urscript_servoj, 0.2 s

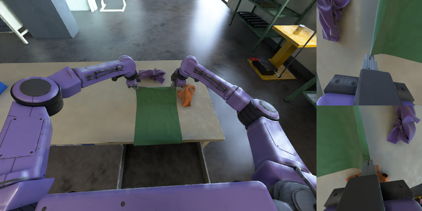R joints 71 29 109 70 -82 -86 -27, 662 -129 924, 27 24 -93, 96 -3 27, 2. L joints 99 18 62 64 -60 -69 -29, 668 108 925, 26 -6 -96, -96 3 -26, 2. Torso joints 770. Base. Head -3 54. Camera 123 -4 1476, 58 -3 -81, -5 -100 0
servoj([1.2453, 0.5085, 1.8996, 1.2296, -1.4368, -1.4934, -0.4782]) # right
rq_move(250) # right
servoj([1.7321, 0.3089, 1.0896, 1.1129, -1.0448, -1.2065, -0.4987]) # left
rq_move(250) # left
set_torso([0.770])
set_base([0.000, 0.000, 0.0000])
set_head([-0.0531, 0.9486])

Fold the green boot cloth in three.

servoj([1.2538, 0.5859, 1.8866, 1.3831, -1.4049, -1.5541, -0.3709]) # right
rq_move(255) # right
servoj([1.8025, 0.3759, 1.0690, 1.2840, -1.0598, -1.2163, -0.4021]) # left
rq_move(255) # left
set_base([0.000, 0.000, -0.0002])
